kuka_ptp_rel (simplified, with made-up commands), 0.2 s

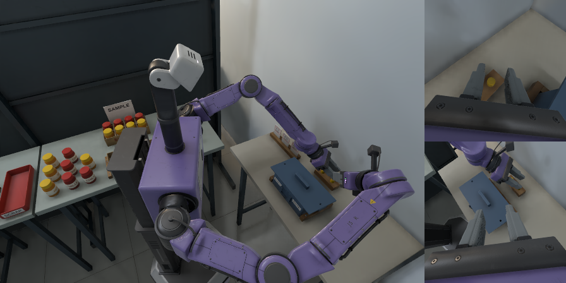R joints 92 30 115 67 81 104 -79, 606 -77 305, 2 68 -73, 100 -4 -1, 38. L joints 117 17 31 82 37 6 96, 716 100 89, 70 -38 -61, -48 -88 0, 36. Torso joints 736. Base. Camera 202 -537 934, -3 71 -70, 100 1 -3

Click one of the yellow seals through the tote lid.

R: PTP_REL {A1 0.45, A2 0.07, A3 -0.17, A4 -0.27, A5 -0.19, A6 0.31, A7 0.19}
L: PTP_REL {A1 -0.74, A2 -0.33, A3 0.33, A4 -0.67, A5 -0.17, A6 0.78, A7 -0.04}
